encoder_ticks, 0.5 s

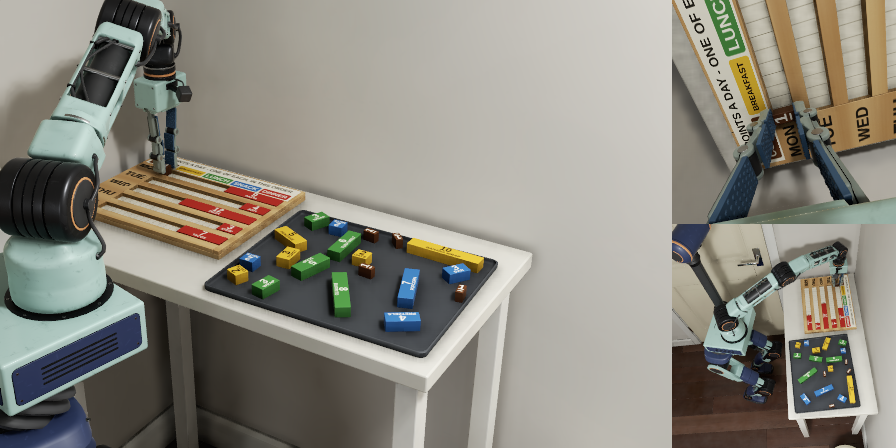R joints -31 62 20 51 -18 70 -55, 539 430 47, -1 0 -100, -98 -22 1, 25. Torso joints 303. Base. Camera -548 -1069 845, 65 60 -46, 69 -73 1
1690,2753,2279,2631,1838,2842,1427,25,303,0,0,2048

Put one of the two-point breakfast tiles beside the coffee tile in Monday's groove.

1691,2745,2280,2632,1840,2848,1427,35,303,0,0,2048
